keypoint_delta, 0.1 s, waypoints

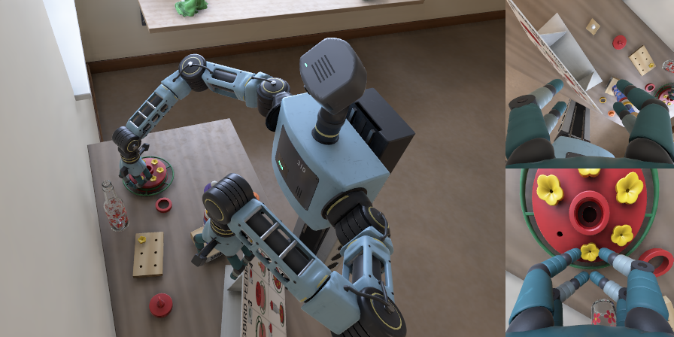R -307 1116 820, 0 100 1, 91 0 -41, 22, tips 18 -19 130, 19 19 130, -19 7 127, -19 -8 127. L 12 754 369, 0 100 0, -81 0 58, 72, tips 19 44 131, 19 -44 131, -19 -44 131, -19 44 131. Base. Camera 1162, 8 77 63, 99 -10 0

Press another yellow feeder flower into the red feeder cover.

R500485501482500506518500490t500489501i500509501m500516503r500486503 L500500500505500499497500503t500500500i500500500m500500500r500500500 B500501500
